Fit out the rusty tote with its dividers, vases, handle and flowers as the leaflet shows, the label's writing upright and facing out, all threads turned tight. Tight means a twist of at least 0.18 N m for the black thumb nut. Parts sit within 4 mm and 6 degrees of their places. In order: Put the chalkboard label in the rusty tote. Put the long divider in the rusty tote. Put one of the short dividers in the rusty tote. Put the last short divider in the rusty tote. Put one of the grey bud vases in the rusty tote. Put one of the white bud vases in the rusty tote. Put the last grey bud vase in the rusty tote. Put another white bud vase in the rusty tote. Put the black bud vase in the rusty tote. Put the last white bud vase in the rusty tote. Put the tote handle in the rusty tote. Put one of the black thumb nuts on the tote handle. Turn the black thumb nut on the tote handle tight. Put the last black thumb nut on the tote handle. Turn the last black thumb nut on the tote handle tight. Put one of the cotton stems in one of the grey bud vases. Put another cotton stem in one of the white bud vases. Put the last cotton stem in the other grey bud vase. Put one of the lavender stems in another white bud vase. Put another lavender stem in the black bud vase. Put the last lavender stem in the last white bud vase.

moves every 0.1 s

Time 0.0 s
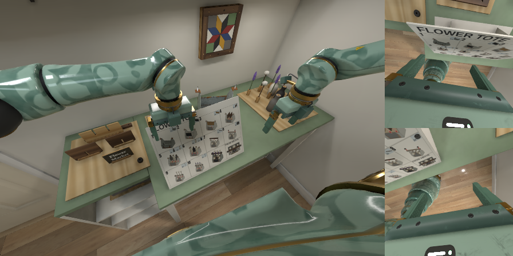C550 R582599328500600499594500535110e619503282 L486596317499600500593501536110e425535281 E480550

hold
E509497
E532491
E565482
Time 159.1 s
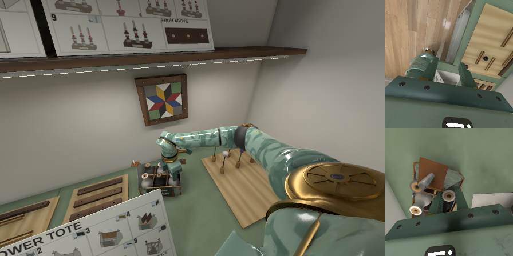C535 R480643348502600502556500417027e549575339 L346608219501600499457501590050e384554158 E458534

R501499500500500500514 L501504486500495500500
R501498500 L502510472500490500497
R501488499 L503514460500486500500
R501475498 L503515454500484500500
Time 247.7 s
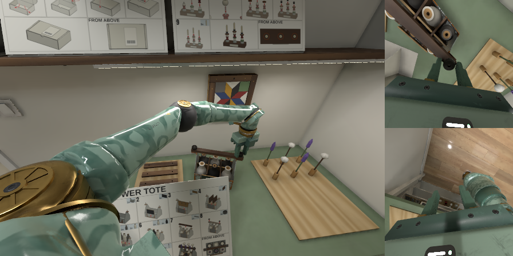C535 R631613199502600498428500431048e606545133 L558622364499600500589501546035e494553335 E542534

L500499500500445500500
L500500500500445500500
L499500500500445500500
L499500500500444500500
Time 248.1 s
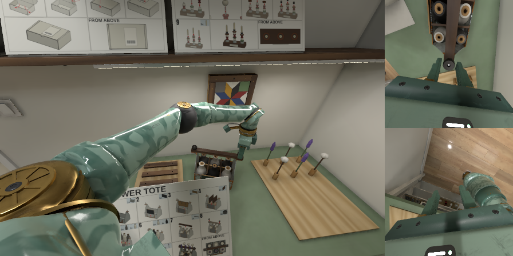C535 R631613199502600498428500431048e606545133 L558622364499600500527500596035e494554335 E542534

L500499500500445500500
L500499500500445500500
L500500499500445500500
L499500499501445500500
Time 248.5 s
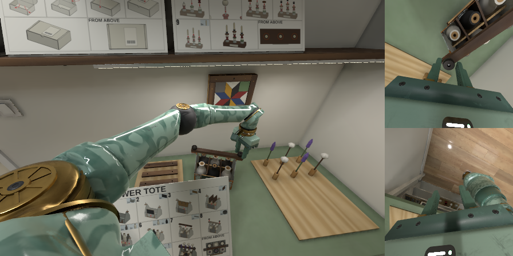C535 R631613199502600498428500431048e606545133 L558622364499600500447500585035e494555335 E542534

L499500500501445500500
L500499500500445500500e499508499
L500499500500445500500
L500500500500445500500
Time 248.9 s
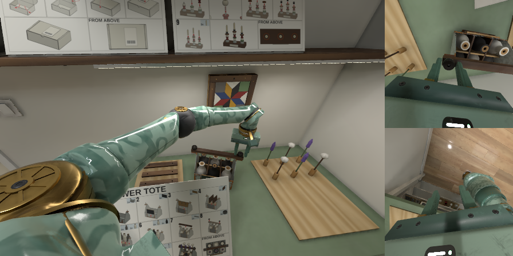C535 R631613199502600498428500431048e606545133 L558622364500600500402499520035e493558335 E542534

L499500500500445500500
L499500499500445500500
L499500500500445500500
L500499500500445500500
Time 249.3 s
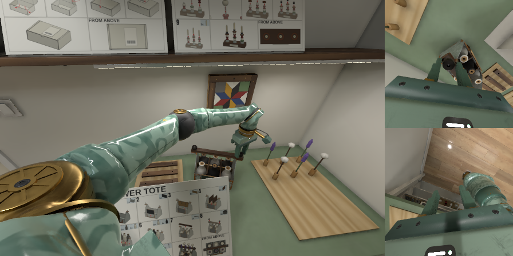C535 R631613199502600498428500431048e606545133 L558622364500600500413500450035e493560335 E542534

L500499500500445500500
L500500499500445500500
L500500499500445500500
L499500500500445500500
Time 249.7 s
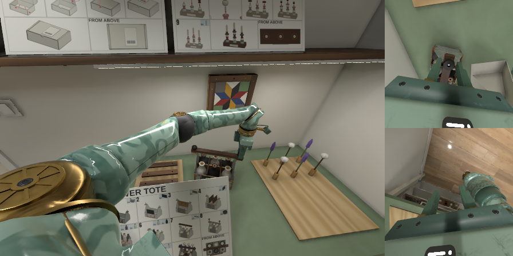C535 R631613199502600498428500431048e606545133 L558622364499600501488501401035e493562334 E542534

L499500500500445500500
L499500500499449500500
L500499499499468500500
L500499500500488500500
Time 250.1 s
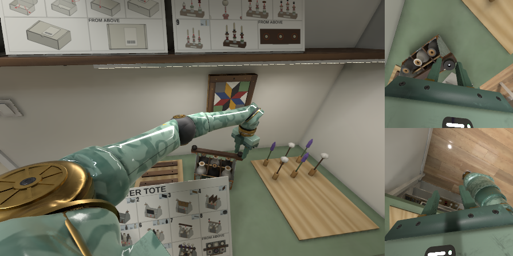C535 R631613199502600498428500431048e606545133 L558622364499600500553500415035e493564333 E542534

hold
L499500500
L499500500500504500465
L499500500500523500500
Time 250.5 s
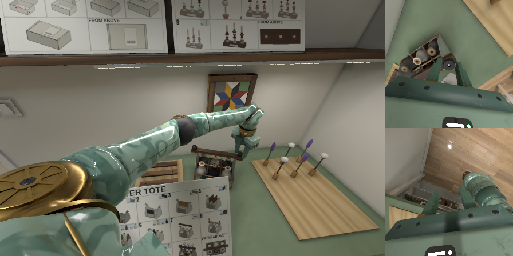C535 R631613199502600498428500431048e606545133 L558622364499600500553501415026e493564333 E542534

L499499500500544500500
L499500500500554500500
L499500500500555500500
L500500500500555500500
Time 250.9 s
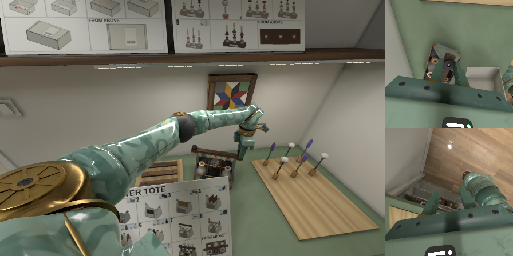C535 R631613199502600498428500431048e606545133 L558622364499600500484500401026e493561334 E542534

L500500500500555500500
L499500500500555500500
L499500499500555500500
L499500499500555500500e499499501
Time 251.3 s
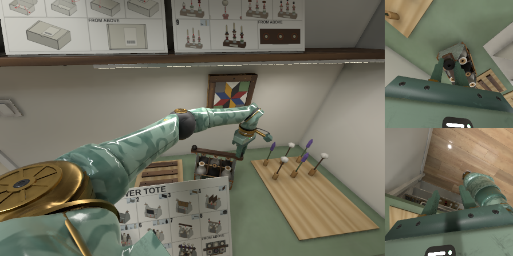C535 R631613199502600498428500431048e606545133 L558622364499600500417499445026e493559334 E542534

L499500499500555500500
L499500499500555500500
L499500499500555500500
L499500499500555499500
